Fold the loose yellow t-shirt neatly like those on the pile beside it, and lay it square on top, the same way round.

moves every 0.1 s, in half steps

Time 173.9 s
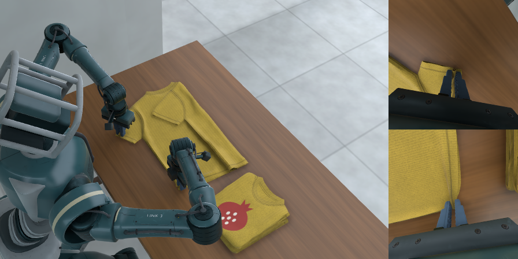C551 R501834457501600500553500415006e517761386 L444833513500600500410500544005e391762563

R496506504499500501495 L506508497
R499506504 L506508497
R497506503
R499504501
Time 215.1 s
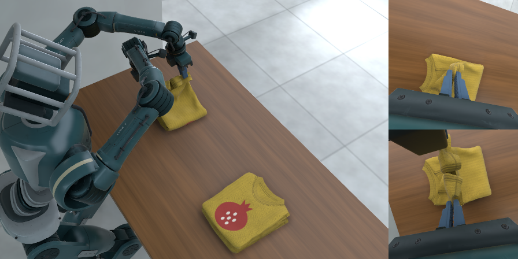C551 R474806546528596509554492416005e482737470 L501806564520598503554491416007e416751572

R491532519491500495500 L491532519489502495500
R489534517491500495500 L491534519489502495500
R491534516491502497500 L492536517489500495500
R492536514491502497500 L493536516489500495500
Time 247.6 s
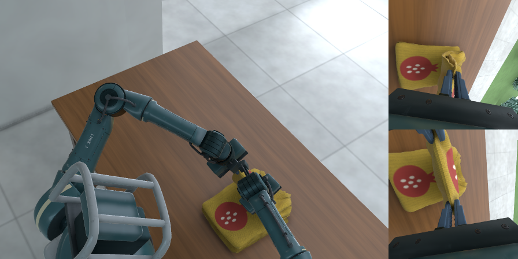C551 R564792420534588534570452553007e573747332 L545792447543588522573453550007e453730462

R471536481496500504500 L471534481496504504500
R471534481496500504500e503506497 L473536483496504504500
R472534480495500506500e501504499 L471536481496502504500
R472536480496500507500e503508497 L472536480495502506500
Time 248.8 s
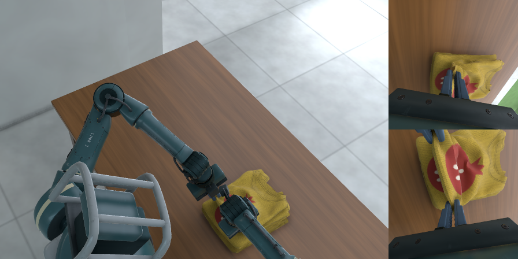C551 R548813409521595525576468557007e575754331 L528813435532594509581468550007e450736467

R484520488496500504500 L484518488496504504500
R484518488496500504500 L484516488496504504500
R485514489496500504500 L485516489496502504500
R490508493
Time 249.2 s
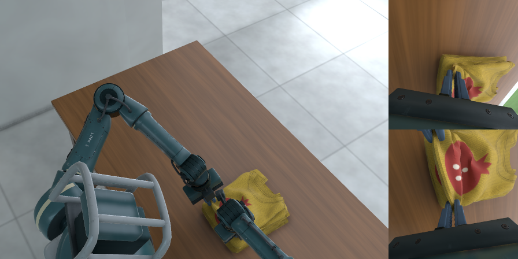C551 R544817406519596522577472558007e575756332 L525817433529595505582472549007e450738468

R497504497 L497504497
hold
hold
R497502497500500500504 L497502497500500500504
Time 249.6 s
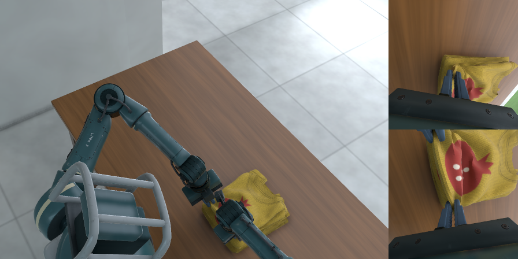C551 R544817406518596522577472558009e575756332 L524817432529596505583472549007e450738468

R494504495500500500513 L493504496500500500513
R493504496 L491504495e498492496
R493502496500500500506 L493502496500500500509
R491500495499500501500 L493500493499500501500
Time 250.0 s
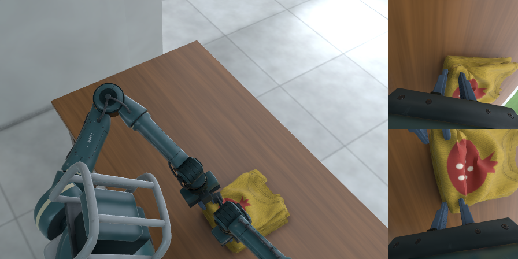C551 R542818405518596522577472558026e575756332 L523818431529596505583473549026e450737468

R491498495499500504504 L491498495497502503504
R490498493499500504500 L491498495499502504500
R488498492496500504500 L490498493497502506500
R487496491495500506500e499488499 L487494491497504506500
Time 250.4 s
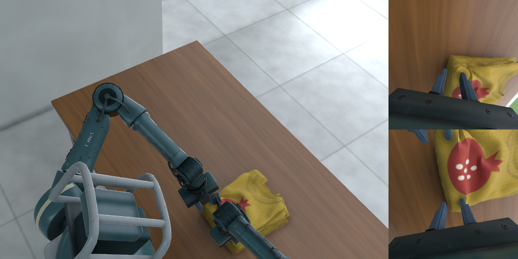C551 R540817403515597520578476558030e575756332 L520817429526597503584476548030e449737468

R486492492496500507500e497490500 L484492491496504507500
R487490491496500507500 L487490491495502509500
R490486490493500507503 L491486492495502509503
R497472497492500509500 L497474497495500509500
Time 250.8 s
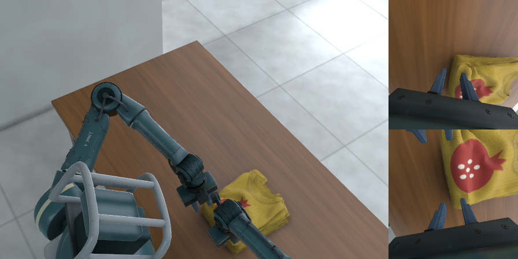C551 R538815401510598516579483559033e575754331 L518815428520598499586483547033e448737468

R504460504493500510500 L504460504495498509500
R512452508495500509500 L512450508496498510500
R516450512495500506500 L517450511496498507500
R519454515 L520456513497498506500
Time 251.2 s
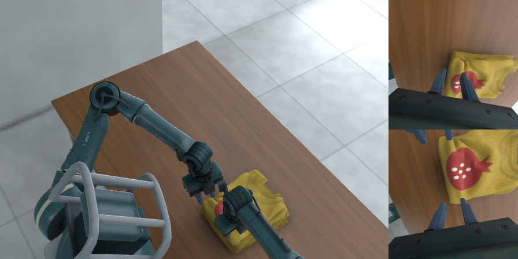C551 R540804403504599511580490559033e574752331 L521804430514599496586490549033e448735467

R522464515499500501504 L522464515497496503504
R526470516500500503500 L525470518
R529472519499500501503 L529472519500496500500
R532474524e495488509 L533474523
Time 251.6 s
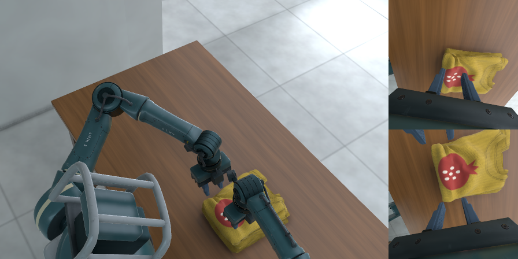C551 R546798407503599511580491560039e574750332 L527798434513599496585491552037e450734466

R533478526500500500500e495490511 L536478526500496500503
R539482528e496496513 L539484528
R539488528e498500514 L538488527500496500500
R525494518500500500500e498500511 L525494518
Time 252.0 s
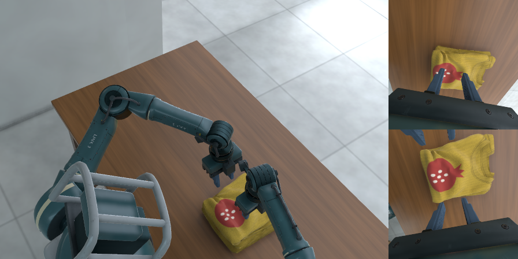C551 R554795413503599511580491560039e573749335 L534794439513599496584491554040e455735464

R509498505
hold
hold
R493502496500514500508 L510502507500514503507
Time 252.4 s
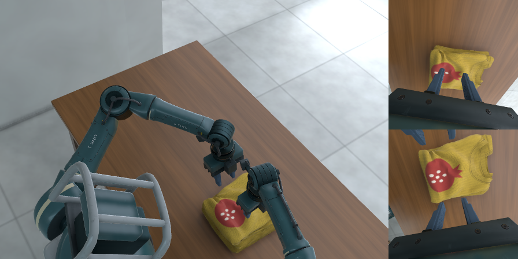C551 R554794413503599511580491559039e573749336 L535794440513599496584491553041e456735463

R486506492500530503515 L519506512500528503513
R481508491500538503500 L523508513500532503500
R481508491500536503508 L523506513500532503507
R481506494500536503500 L523506511500532503500
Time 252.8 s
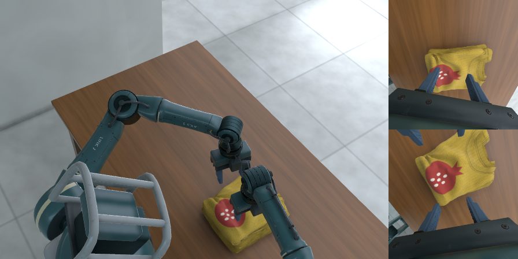C551 R550796411504599510593493536060e573748335 L540796443509599493595494531060e461739463

R481508494499536504506 L522508509500532503505
R481508496500534503500e494488503 L522508509501532501500
R481508496500534503505 L522508509501530501506
R483508498500534503500 L521508506501530501500
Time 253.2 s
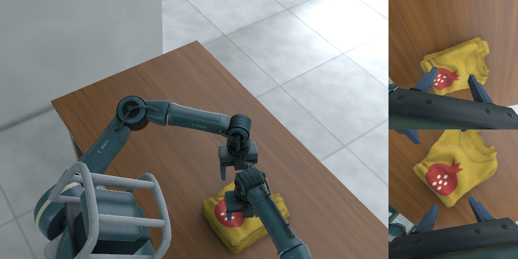C551 R546798410504600508599495510071e572746336 L544797445505599492600495509071e467743461

R484508499500534503505 L521510506500532503505
R486508500501532501500 L520510505500532503500
R486508500501532501505 L519510506501530501504
R486510500501532501500 L517510505501530501500
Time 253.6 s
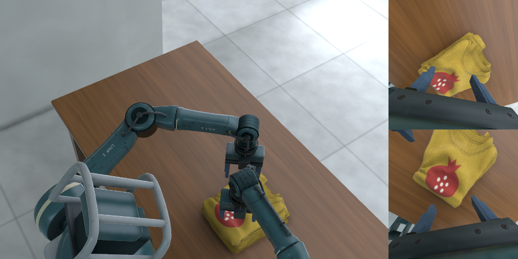C551 R543799410505600508599496485081e571746337 L549800446502600491599497485080e472746458

R487512502501532501505 L519510504500530500505
R487512505501532501500 L520510499500530500500
R486510506500532503504 L520510499501530501504
R483510506501530501500e493490513 L520512499501530501500
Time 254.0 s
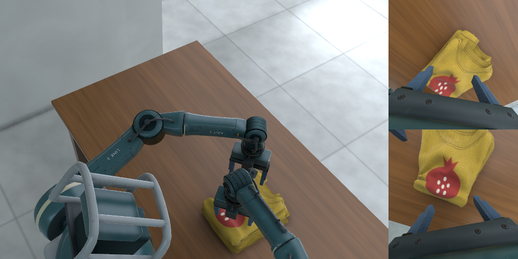C551 R540802411506600507592498462090e570745339 L553802446499600491593498463089e478750454

R485512508501530501504e493490513 L521512498501530501504
R485512510501530501500e493494516 L521512495501530501500
R485512510501530501504e492498517 L521514492501530501504
R485512510501530501500e492498517 L520514494501528501500
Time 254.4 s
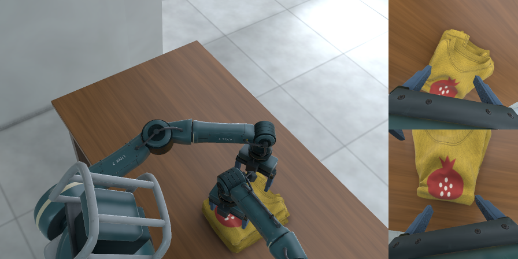C551 R537804413507600507582499442098e569744343 L557805445496600492582499443097e484753448

R485512513501528501503e491494519 L520512494500528500504
R484514515503528500500e489496523 L521514492500530500500
R485514516503528500503 L521516489501530501503
R485516516500528500500 L521514487501528501500
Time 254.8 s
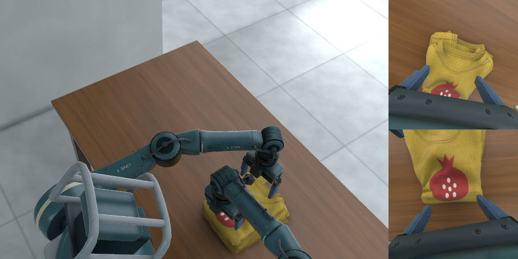C551 R534807417508599507567500426104e567743347 L562807443493600494568500426104e490757440

R486514517500526500500 L519514488501526499500
R490508510501516501500 L511510494501518499500
R497502503
hold
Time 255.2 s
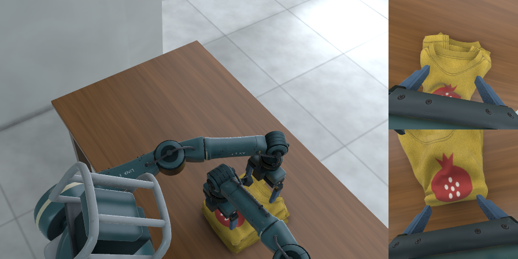C551 R532809418508600506560500420104e565743351 L564809442493600495559500420104e493759435

hold
hold
hold
R500520497 L493518502500500500504
R501538496497500500500 L484534502500500500506
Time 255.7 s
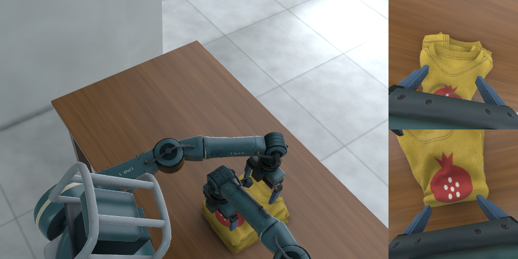C551 R532812418508600506560500420104e566744351 L563811442493600495560500420110e492759437

R503542497 L484538502
R501534499499500501500 L489530500
R500526497 L494524500
R500520500 L499520501
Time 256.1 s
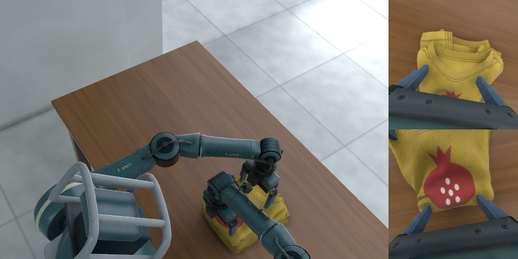C551 R532818417507600505560500420104e567748352 L561818442493600495560500420110e489761443

R501516501 L500516500
R500514500 L500512500
R500510500 L500508500
R500506500 L500506500
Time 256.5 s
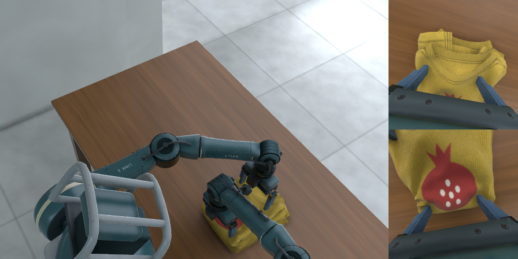C551 R532821418507600505560500420104e567749352 L561820442493600495560500420110e489762443

hold
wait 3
R500504500 L501500501
R500506500
L501502501
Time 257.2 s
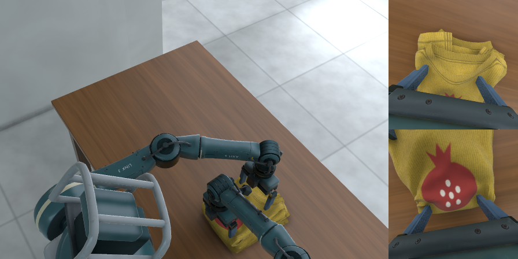C551 R532821418507600505560500420104e567750352 L561820442493600495560500420110e490762443

R500504500 L503502503
hold
L504502501
L504502501
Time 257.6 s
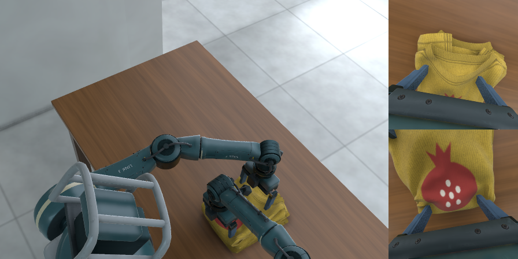C551 R532821418507600505560500420104e567750352 L561820443493600495560500420110e490763442

L506502503
L504500504500502500500
L506500503
L507502504500502500500
